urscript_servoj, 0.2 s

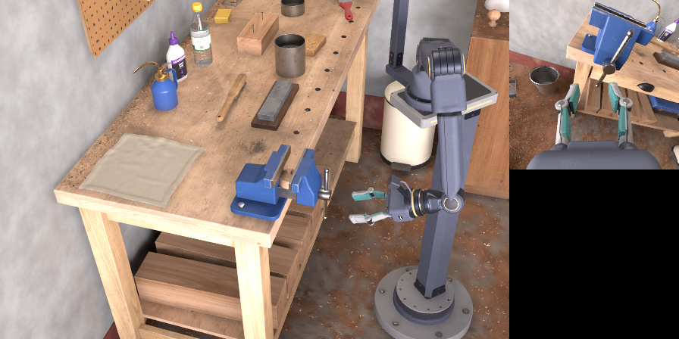R joints -53 60 9 97 -74 83 139, 482 223 50, 67 -66 -34, -58 -75 32, 50. Camera 1144 1165 1119, -30 -71 -64, -90 43 -6
servoj([-0.9234, 1.0469, 0.1549, 1.7006, -1.2994, 1.4524, 2.4277])
rq_move(123)

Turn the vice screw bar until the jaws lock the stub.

halt
